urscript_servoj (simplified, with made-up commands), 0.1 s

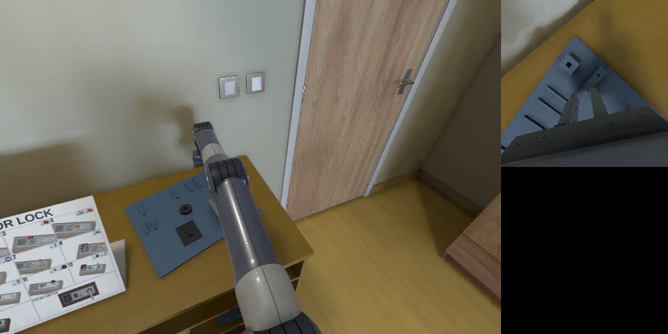R joints 14 81 13 -2 79 14, 753 -175 60, 10 -5 -99, -46 -89 0, 25. Torso joints 478. Base. Camera 13 106 734, 64 -43 -64, -55 -83 0
servoj([0.2394, 1.4183, 0.2279, -0.0266, 1.3823, 0.2440])
rq_move(198)
set_torso([0.478])
set_base([0.000, 0.000, 0.0000])

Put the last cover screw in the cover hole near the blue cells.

servoj([0.2382, 1.4134, 0.2376, -0.0267, 1.3776, 0.2454])
